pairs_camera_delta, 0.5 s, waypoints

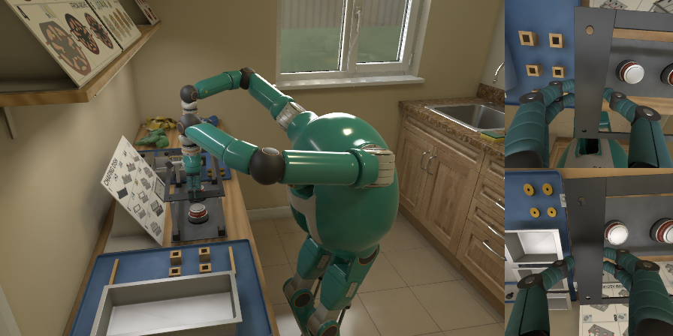R -248 -76 1509, -1 91 42, 18 42 -89, 38, tips 0 -28 145, 12 27 146, -12 27 147. L -187 85 1173, -1 90 43, -18 -43 89, 38, tips 0 29 145, 12 -26 147, -12 -27 147. Base. Camera 775, -1 -90 -43

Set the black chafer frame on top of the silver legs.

R: position x=+0 y=-3 z=+12 grip=-14 thumb thumb_x=+0 thumb_y=+12 thumb_z=-3 index index_x=+0 index_y=-10 index_z=-2 middle middle_x=+0 middle_y=-9 middle_z=-2 | L: position x=+0 y=-3 z=+12 rotation rx=+0.1 ry=+0.0 rz=+0.0 grip=-14 thumb thumb_x=+0 thumb_y=-12 thumb_z=-3 index index_x=+0 index_y=+10 index_z=-2 middle middle_x=+0 middle_y=+7 middle_z=-1 | base forward=+0 left=+0 turn_left=+0.0
